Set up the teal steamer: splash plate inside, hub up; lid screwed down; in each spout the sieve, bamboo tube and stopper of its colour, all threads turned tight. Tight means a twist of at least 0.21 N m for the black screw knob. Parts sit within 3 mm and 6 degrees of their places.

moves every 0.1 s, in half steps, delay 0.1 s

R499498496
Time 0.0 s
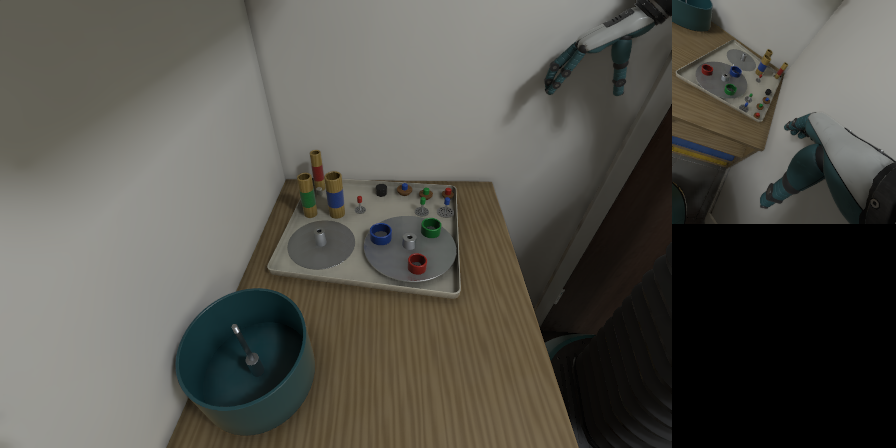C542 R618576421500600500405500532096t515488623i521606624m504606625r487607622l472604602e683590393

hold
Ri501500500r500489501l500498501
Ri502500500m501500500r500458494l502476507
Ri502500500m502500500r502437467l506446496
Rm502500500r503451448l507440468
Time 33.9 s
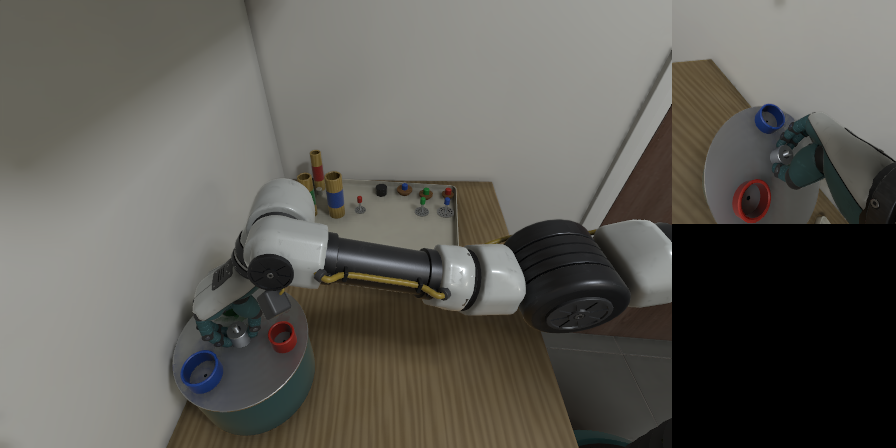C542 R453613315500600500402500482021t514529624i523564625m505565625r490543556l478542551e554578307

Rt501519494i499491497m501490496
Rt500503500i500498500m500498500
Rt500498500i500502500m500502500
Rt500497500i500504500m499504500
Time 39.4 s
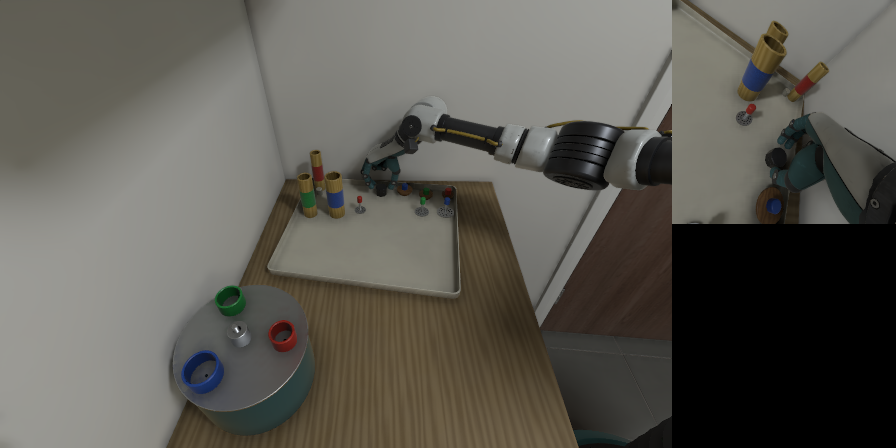C542 R518637437500600499406501533034t515523624i524571625m506572626r491540565l479539559e597584372

R505514494t500504500i500496500m500494500
Rt500504500i500496500
Rt500499500i500496501m500500499
Rt500501499i500501500m500498499
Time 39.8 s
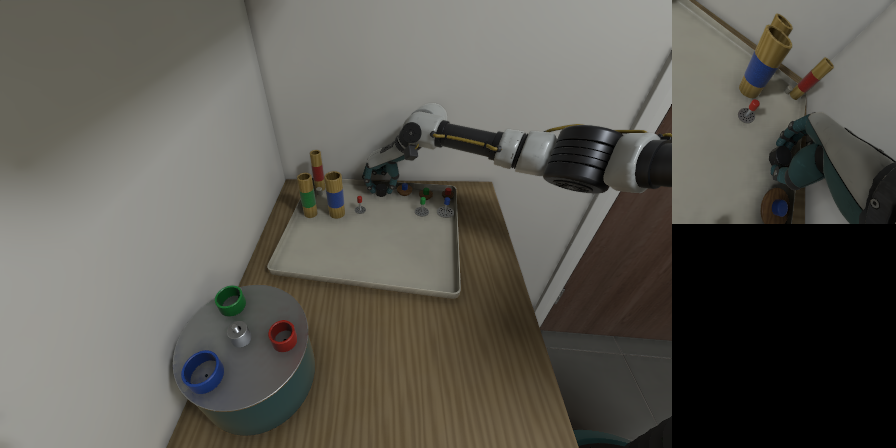C542 R518640436499600500406499533027t515525625i524567625m507567626r491540565l479539559e597585371

Rt501507499i500499500m500496499
Rt501513498i499497499m500494499r500500498l500501498
Rt501515497i499494499m499492498r500500497l501500497
Ri499495498l501500497
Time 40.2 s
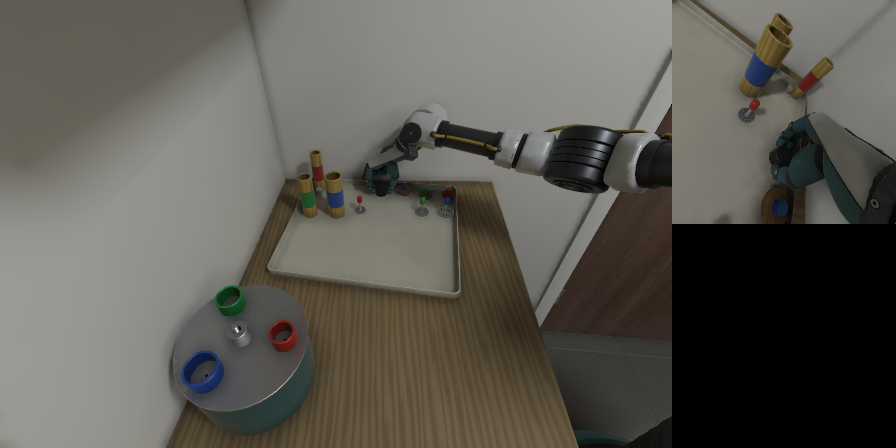C542 R518640436500600500406500533026t515526625i524567626m507567626r491540564l479539558e597585371

Ri499494498m500491497r500500497l501500498
Rr499500497l500500498
Rl500500498
R505486496r500500497l500500498
R505472496502500499500
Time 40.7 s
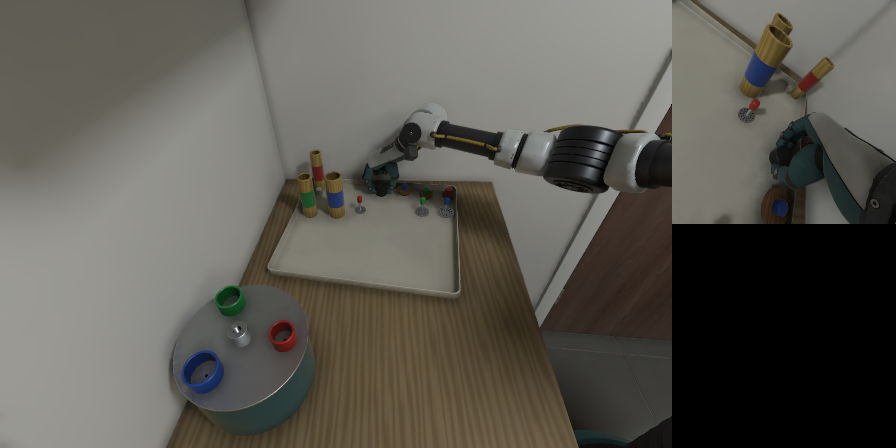C542 R518640436500600500406500533025t515527625i523566625m507567626r490540560l479539555e597585371

R504454495502498499500r500501498l500501498
R502444489502494499500
R499440481499488498500
R496442474500482500500t500514496r500501499l500501499
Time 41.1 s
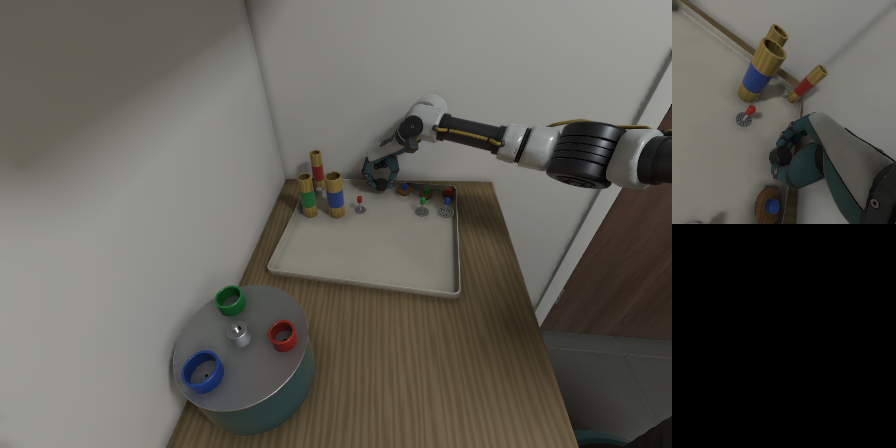C542 R518634436500600501405500532025t515526625i523566625m507567626r490540558l479540552e599584373

R489438464498478501500
R486436453500474500500
R480426443500468500500r499501499l500501499
R477418430500462500500
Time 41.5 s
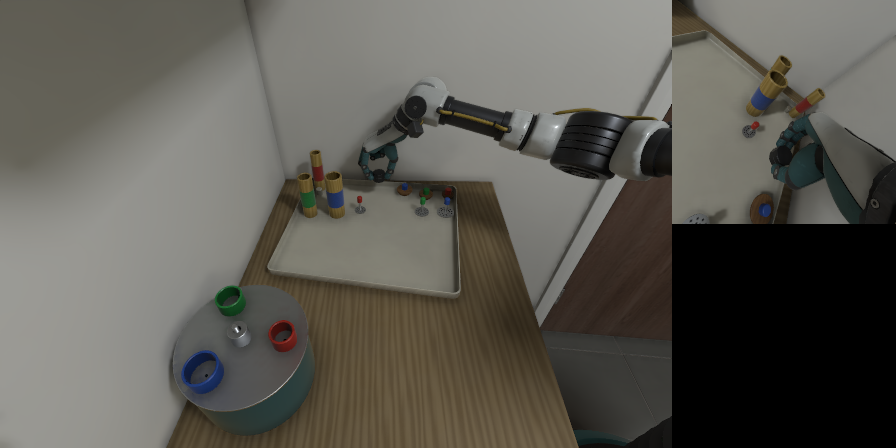C542 R515624431501600500402500519025t515527624i523566625m507567626r490541557l478541551e600580375

R474410423498458501500
R471408420498458501500
R470408418498458501500
R470408421500458500500
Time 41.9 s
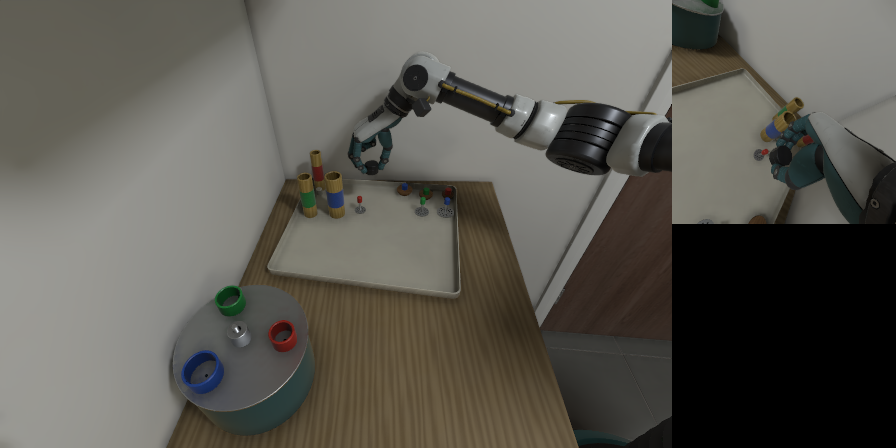C542 R510608417500600500400500493025t515527624i523566625m507567626r490542556l478542551e597577375

R472414424500458500500
R474422430499462498500
R482438444499470498500
R487452458500480500500
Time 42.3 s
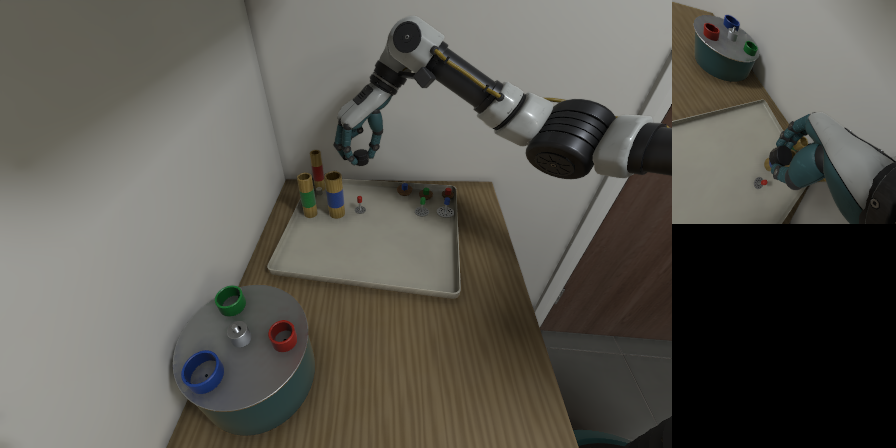C542 R504593404500600501406500467025t515527624i523566625m507567626r490542556l478542551e585573369

R496472474500488500500
R501486487
hold
hold
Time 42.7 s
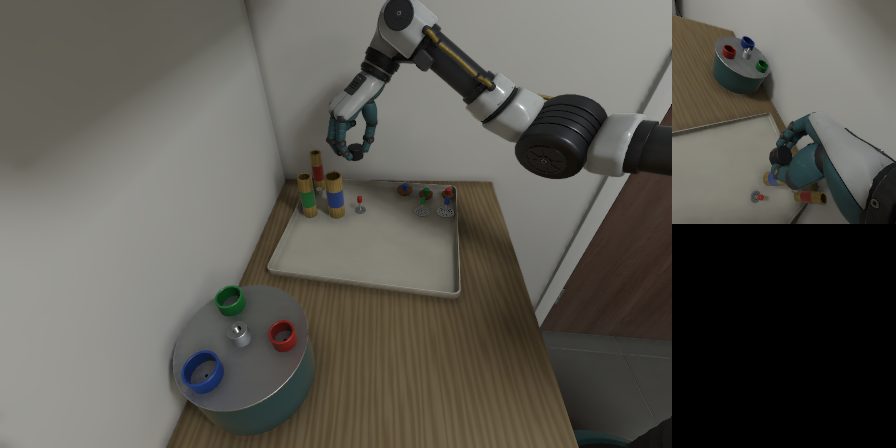C542 R501587398501600500409501458025t515527624i523566625m507567626r490542556l478542551e579570365

hold
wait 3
R503498498
hold
hold
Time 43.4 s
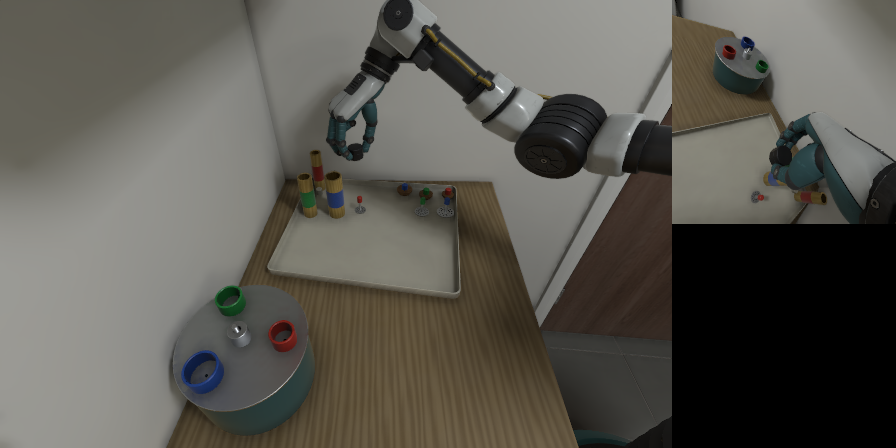C542 R501587398501600500409501458025t515527624i523566625m507567626r490542556l478542551e579569365

hold
B500500501
B500499508
B500497520
B499496536
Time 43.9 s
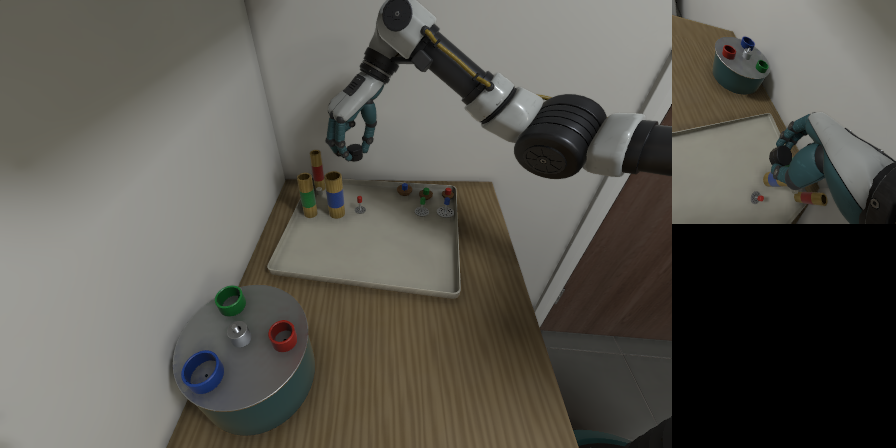C542 R501587397501600500410501457025t515527624i523566625m507567626r490542556l478542551e578569364

B499494550
B499492561
B499491569
B499491574
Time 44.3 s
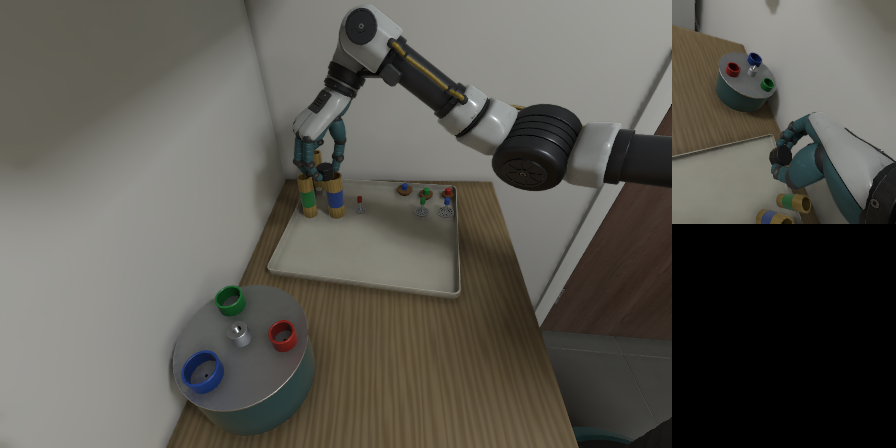C542 R484587379501600500416501446025t515527624i523566625m507567626r490542556l478542551e565569357

B499491577
B499491576
B499491572
B499492564
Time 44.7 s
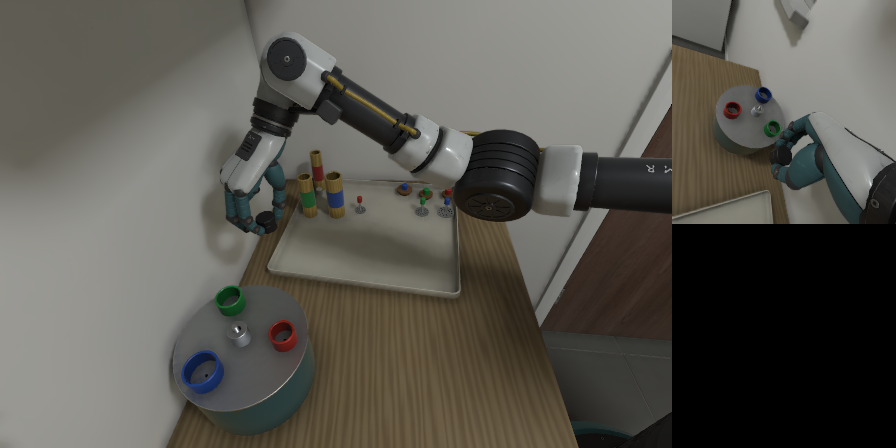C542 R462587345501600500430501429025t515527624i523566625m507567626r490542556l478542551e546569340

B499493553
B499495540
B500497526
B500499512
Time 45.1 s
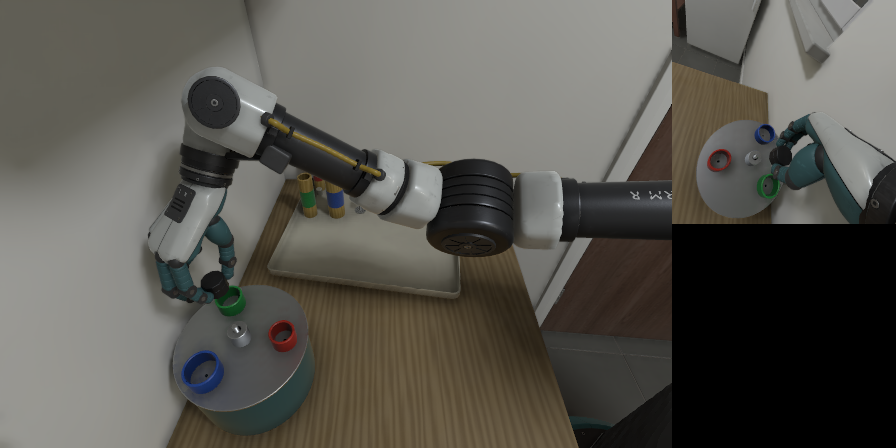C542 R451587317501600501442501418025t515527624i523566625m507567626r490542556l478542551e535569326

hold
hold
hold
hold
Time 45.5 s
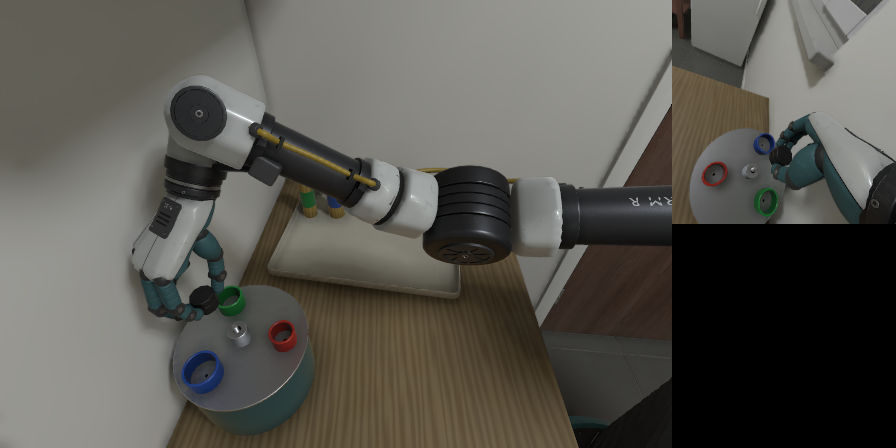C542 R450587313500600501444501417025t515527624i523566625m507567626r490542556l478542551e533570324

Ri500495499m499491497r500501500
hold
hold
R510506501500502500500
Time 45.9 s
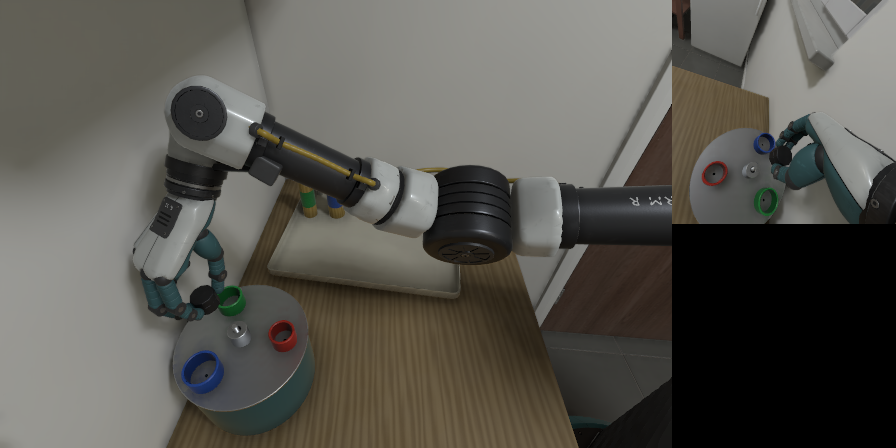C542 R450587313500600501444501417025t515527624i524566625m506567626r490543556l478542551e533569324

R514520505500504500500
R519536508500508500500
R521544508498510502500
R521546506498510502500
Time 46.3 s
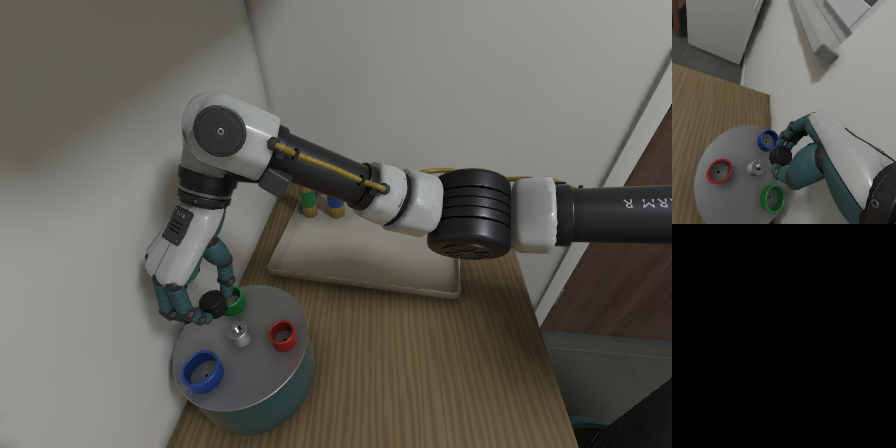C542 R451592314501600501441501419025t515527624i524566625m506567626r490543556l478542551e536573328

R516542505498508500500
R510532503
R506526499500502500500
R504514500
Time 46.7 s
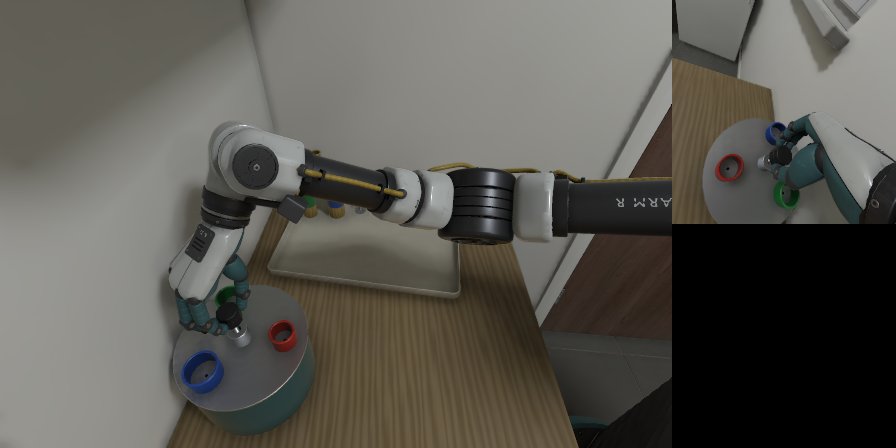C542 R453600315500600500437500422025t515527624i524566625m506567626r490543556l478542551e542578337

hold
hold
hold
R504496500500500502500
R504498502503502508500
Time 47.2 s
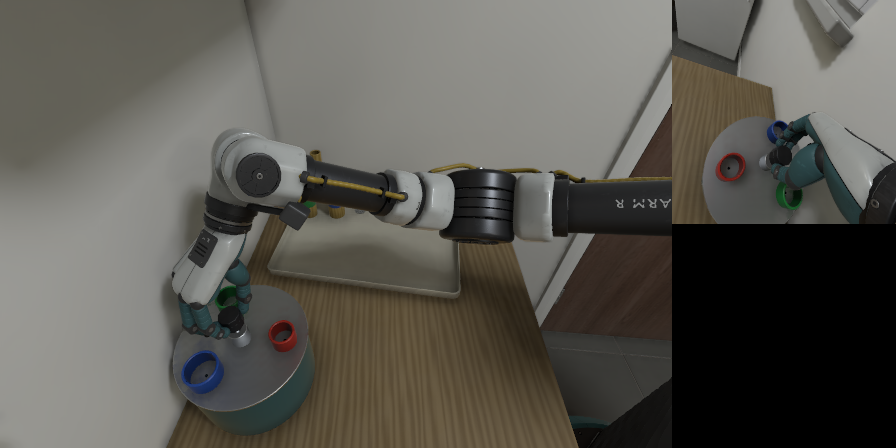C542 R453602315500600500437500422025t515527624i524566625m506567626r490543556l478542551e542579338

R506500501505502514500
R506502499
R506506499
R504508498
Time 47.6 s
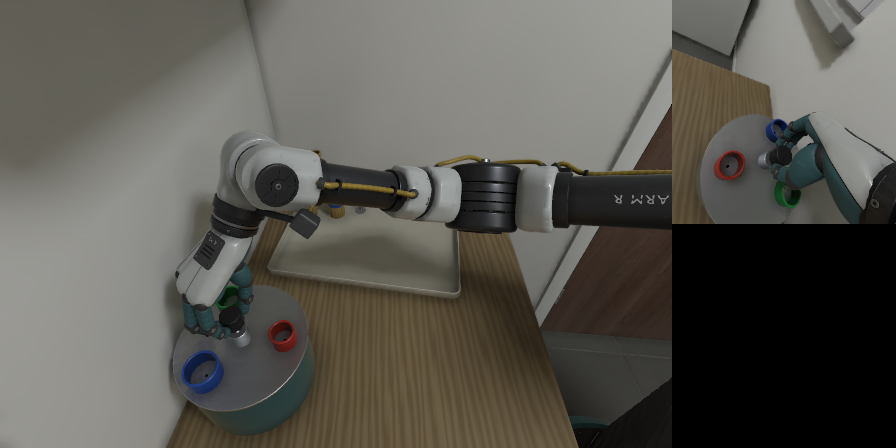C542 R454603315494600502437498423025t515527624i524566625m506567626r490543556l478542551e545579343

R504510500
R504510500
hold
R504500500
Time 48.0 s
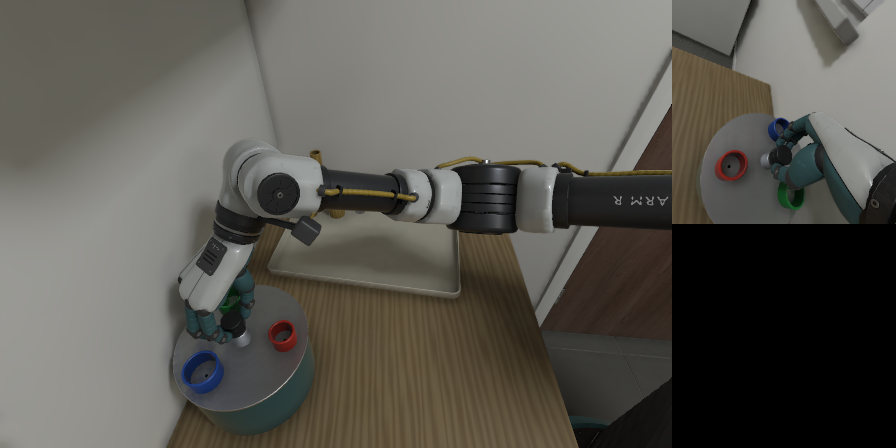C542 R453605315494600502437498423024t515527624i524566625m506567626r490543556l478542551e546580344

hold
Rt499513497
hold
R504498502500504500500t500517495i499493498m500489496
R504498502500520500500t501520495i499492498m500488496
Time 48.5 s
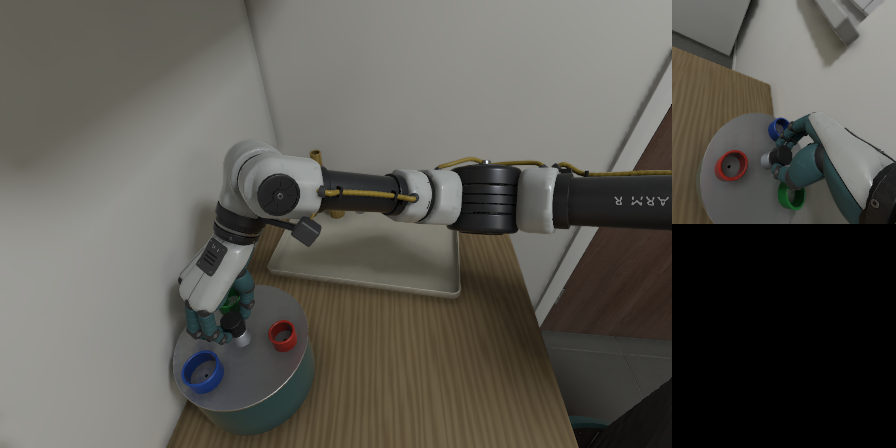C542 R453605315494600502437498423024t514527624i524566625m506567626r490543556l478542551e546580344

R504498502500534500500t501520494m500487495
R504498500500542500500
R504498500500542500500i498492498
R504498500500544500500
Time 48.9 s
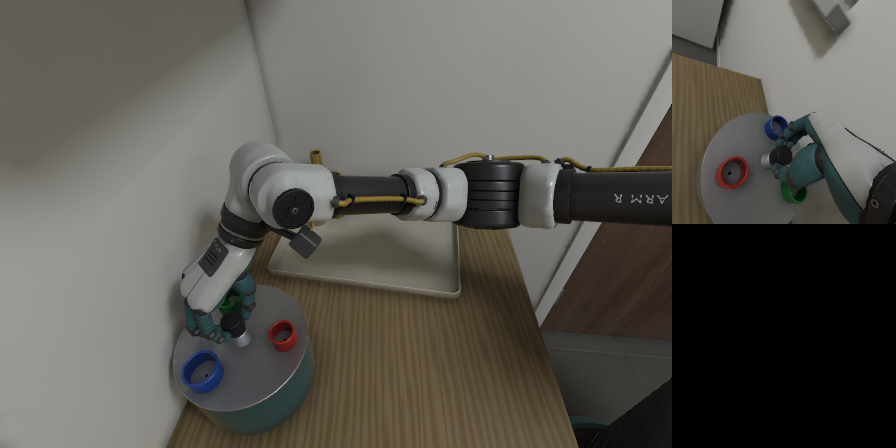C542 R453605315494600503425498434024t513528624i525566625m507568626r490543556l478542551e549580347

R504498500500544500500
R504498500500544500500
R504496500502538500500t502512497i499495499m499492497
R504496500502524500500t500502500i500499500m500498500
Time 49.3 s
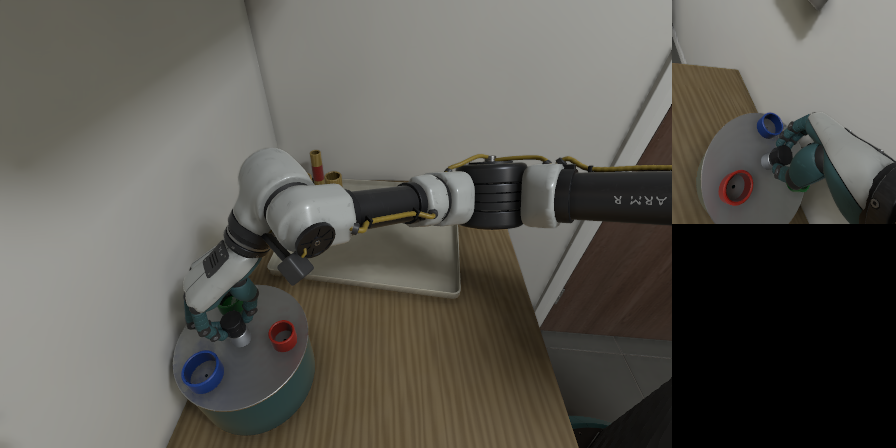C542 R453605315495600504409497458024t513528624i524566625m507568626r490543556l478542551e550582348

R504496502500506498500t500498500i500502500m500501500
R502502502493490495500t500496500i500504500m500503500
R500504504491476491500t500499500i500501500m500500499
R500502502493466493500t500498500i500501500m500502500
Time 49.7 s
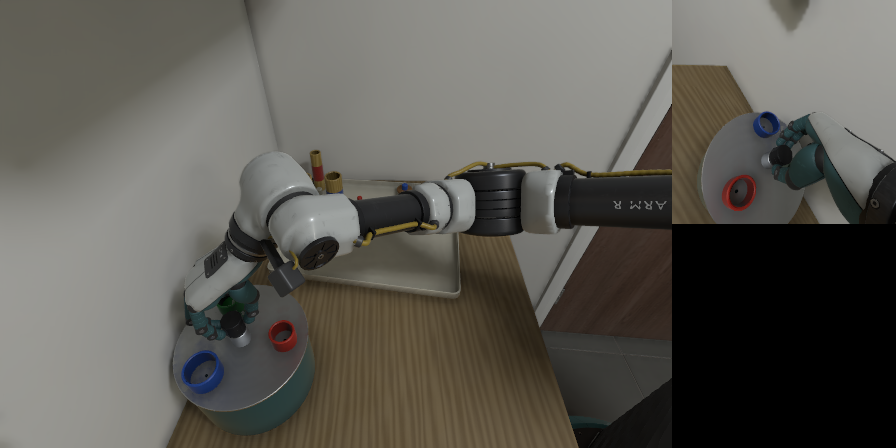C542 R453605315497600504406498465029t514526624i524569625m507570626r490543556l478542551e550583347

R502496500498454496500t500498500i500501500
R504496498500446500500
R504494498500438500500
R504496500500438500500r500499502l500499503
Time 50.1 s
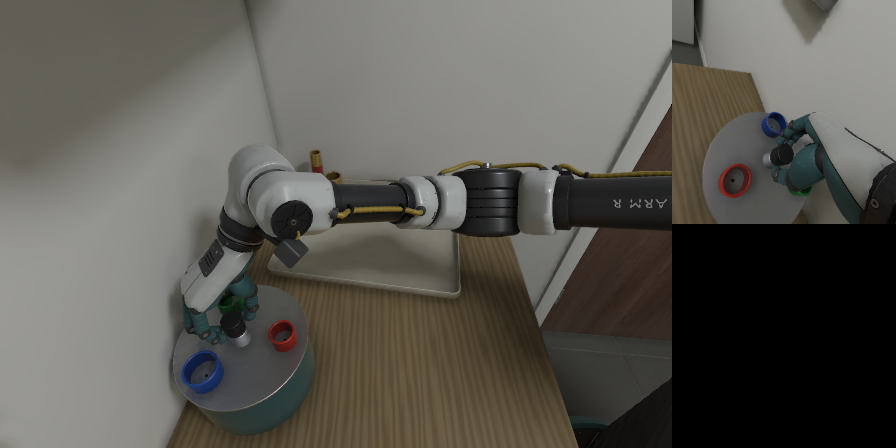C542 R453606315500600501419501441033t513523624i524570625m507572626r490543556l478542551e547581344

R502496500500438500500t502506500i499495500m500493499r500497510l501497509
R504496500500444502500
R504496498500462502500t501505500i500495500m500494499
R506496499500496500500t500506499i500497499m500498499
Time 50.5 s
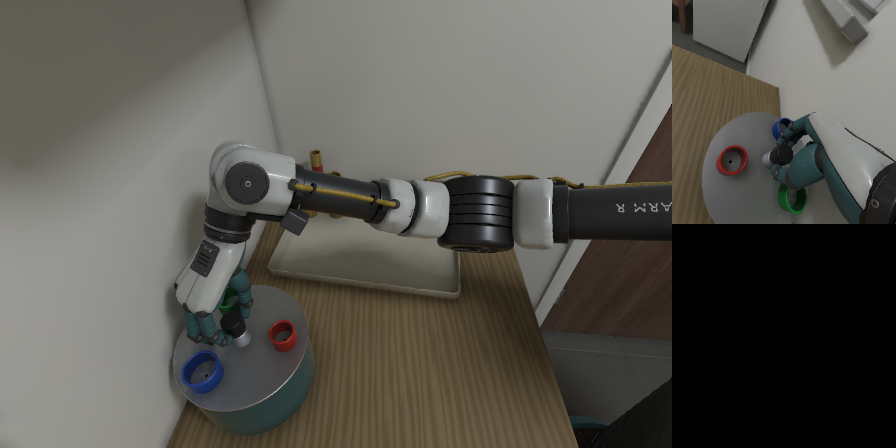C542 R453606315500600500448500415027t515525625i524568626m507568626r490540564l478539558e540579334

R506496501500532500500t501514496i499495498m500495498r500501498l500501498
R506496501500564500500t502522493i499492497m499492496r500500497l501500497
R504496500500584500500i499491498r500500497l501500497
R504494498500594502500i499489497m499489496r500500497l501501498
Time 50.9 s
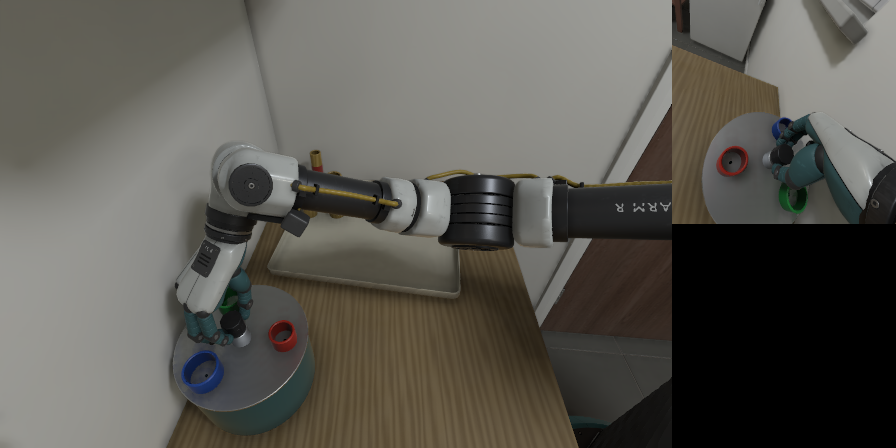C542 R453607315500600501438501422025t514528624i524567625m506568625r490540564l479539558e543580338

R504494498500596502500i498489497r500500497l501501498
R504494498500602502500r500500497l500500498
R504494498498608500500r500500497l500500498
R502494500498614500500
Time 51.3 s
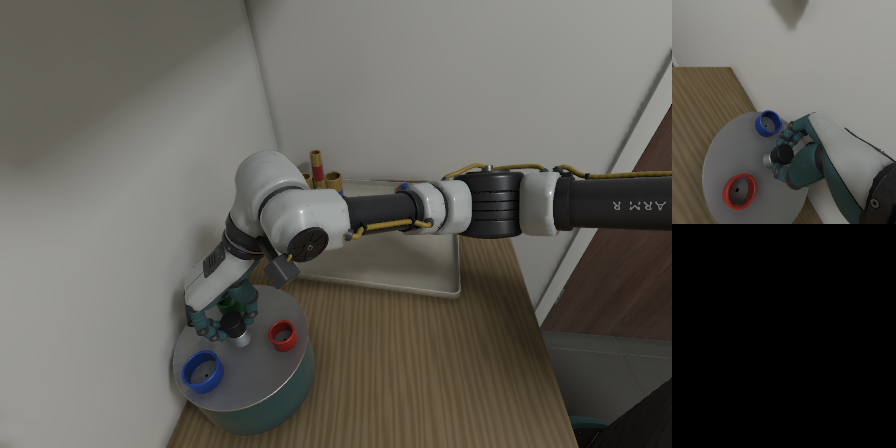C542 R453607315500600501404500472024t514528624i524567625m506567625r490540561l479540555e549584345

R502494500500620500500r500501497l500501498
R502494500502624500500
R504494500502628500500
R504494500502624500500m500492497r500501499l500501498
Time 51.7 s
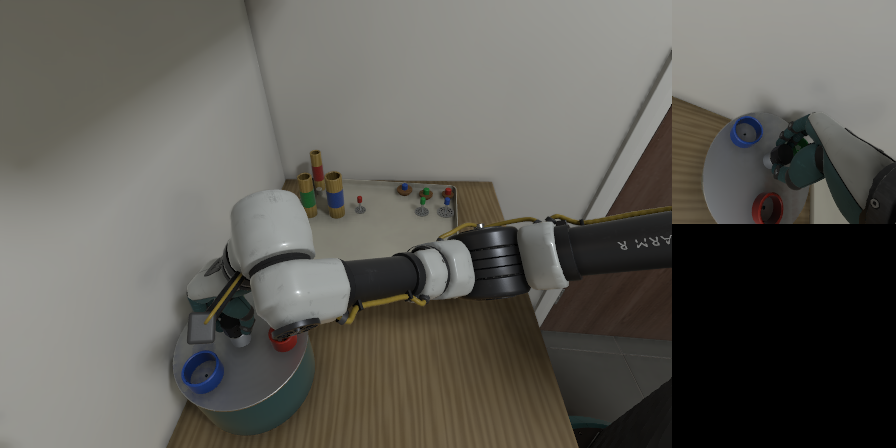C542 R453607315500600499411500546024t514527624i524566625m506566625r490541557l478541552e544596323

R504494500502616500500
R506494499502600500500
R506494499502576500500r500502499
R506494499502542500500t501511498i499495499m500495499r500501500
